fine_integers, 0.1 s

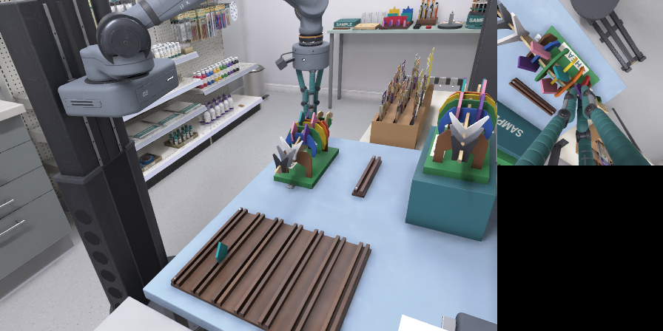R 546 212 953, -1 0 -100, -97 23 1, 11. Base. Camera 696 -759 1342, -31 81 -49, 95 30 -9
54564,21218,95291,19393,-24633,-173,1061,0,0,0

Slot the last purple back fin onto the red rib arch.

54418,21277,95140,19478,-24741,202,0,3,11,4
